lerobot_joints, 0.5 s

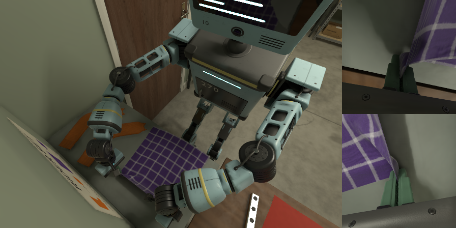R joints 103 25 -94 56 -86 71 -61, 641 -198 826, 3 17 -98, 100 0 3, 2. L joints 112 3 -118 47 -82 75 -45, 631 113 824, 3 20 -98, -100 0 -3, 2. Torso joints 430. Base. Camera 694 129 1617, -48 -34 -81, -59 81 2
{"right_j1.pos": 102.8, "right_j2.pos": 25.4, "right_j3.pos": -93.8, "right_j4.pos": 56.5, "right_j5.pos": -85.8, "right_j6.pos": 70.6, "right_j7.pos": -60.7, "right_grip.pos": 2, "left_j1.pos": 111.6, "left_j2.pos": 2.7, "left_j3.pos": -117.9, "left_j4.pos": 47.4, "left_j5.pos": -82.3, "left_j6.pos": 74.7, "left_j7.pos": -44.6, "left_grip.pos": 2, "t1.pos": 429.8, "forward.pos": 0.0, "left.pos": 0.0, "turn_left.pos": 0.0}

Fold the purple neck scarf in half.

{"right_j1.pos": 102.5, "right_j2.pos": 22.9, "right_j3.pos": -93.3, "right_j4.pos": 51.2, "right_j5.pos": -86.4, "right_j6.pos": 68.7, "right_j7.pos": -63.4, "right_grip.pos": 27, "left_j1.pos": 110.4, "left_j2.pos": 1.0, "left_j3.pos": -117.4, "left_j4.pos": 41.9, "left_j5.pos": -83.0, "left_j6.pos": 72.4, "left_j7.pos": -47.0, "left_grip.pos": 28, "t1.pos": 429.9, "forward.pos": -0.1, "left.pos": 0.0, "turn_left.pos": 0.0}
